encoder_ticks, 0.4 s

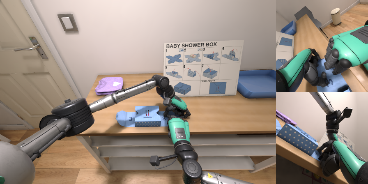R joints 57 44 -96 122 -39 -71 99, 479 -30 10, 66 15 -74, 72 15 68, 0, tips 21 44 80, 17 47 124, 6 43 74, -10 40 66, -22 39 60. L joints 71 16 -68 73 81 -68 -29, 521 -58 -2, -15 6 -99, -19 98 9, 29, tips 16 -17 107, 16 -77 107, 6 -44 74, -10 -40 66, -21 -39 60. Torso joints 196. Base. Camera 167 22 470, 72 21 -66, 24 -97 -4
2700,2549,960,3437,1604,1242,3176,0,21,44,80,17,47,124,6,43,74,-10,40,66,-22,39,60,2855,2229,1271,2881,2967,1275,1718,29,16,-17,107,16,-77,107,6,-44,74,-10,-40,66,-21,-39,60,196,0,0,2048

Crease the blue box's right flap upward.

2700,2548,959,3433,1606,1243,3176,0,21,44,80,16,49,125,6,43,74,-10,40,67,-22,39,60,2857,2233,1273,2886,2968,1268,1721,29,16,-17,107,16,-78,108,6,-44,74,-10,-40,66,-20,-39,60,196,0,0,2048
